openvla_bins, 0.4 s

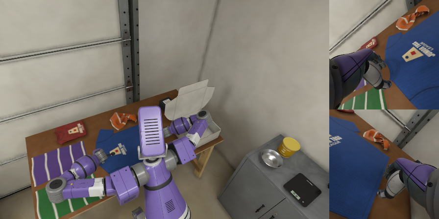R -67 239 1614, -8 71 70, -50 -64 58, 43, tips 16 20 124, 21 78 125, 4 80 125, -12 81 122. L -455 358 1409, -8 71 70, 53 62 -57, 46, tips 15 -18 124, 21 -79 125, 4 -80 125, -12 -81 122. Base. Camera 1390, 8 -71 -70

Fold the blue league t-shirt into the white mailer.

121 157 145 128 128 128 133 128 128 128 128 127 128 128 127 128 128 128 128 136 166 165 126 131 131 133 128 127 128 128 130 128 128 129 128 128 128 128 128 128 128
